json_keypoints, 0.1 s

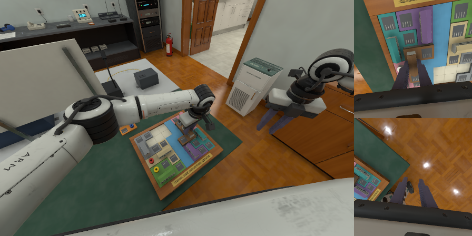R 349 -410 948, 0 0 -100, -54 -84 0, 34. L 464 -125 836, 16 8 -98, -43 90 0, 23. Base. Camera 145 -13 1342, 62 -11 -77, -17 -99 0
{"right": {"points": [349.4, -409.7, 1067.7, 364.0, -387.1, 947.6, 334.9, -432.9, 947.7]}, "left": {"points": [445.1, -134.6, 954.5, 455.3, -105.8, 836.5, 473.7, -145.0, 836.5]}, "base": [0.0, 0.0, 0.000]}

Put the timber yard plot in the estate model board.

{"right": {"points": [349.2, -409.9, 1067.6, 363.8, -387.4, 947.5, 334.7, -433.2, 947.7]}, "left": {"points": [444.1, -134.5, 952.5, 459.2, -116.0, 834.5, 467.8, -134.5, 834.5]}, "base": [0.1, 0.1, 0.001]}
